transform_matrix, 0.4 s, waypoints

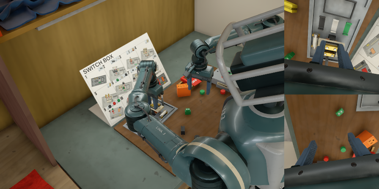R 409 -200 142, 0 0 -100, 96 28 0, 75. L 552 -41 81, 0 0 -100, 100 8 0, 29. Base. Camera -182 577 957, 61 -47 -64, -68 -72 -12
right matrix: -0.282 0.959 -0.003 0.409 0.959 0.282 0.000 -0.200 0.001 -0.003 -1.000 0.142; gripper: 0.075
left matrix: -0.084 0.996 -0.003 0.552 0.996 0.084 -0.003 -0.041 -0.003 -0.003 -1.000 0.081; gripper: 0.029
base: 0.000 0.000 0.000

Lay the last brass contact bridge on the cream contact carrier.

right matrix: -0.282 0.960 -0.003 0.409 0.960 0.282 0.000 -0.200 0.001 -0.003 -1.000 0.142
left matrix: -0.092 0.996 -0.003 0.551 0.996 0.092 -0.003 -0.040 -0.003 -0.003 -1.000 0.074; gripper: 0.024
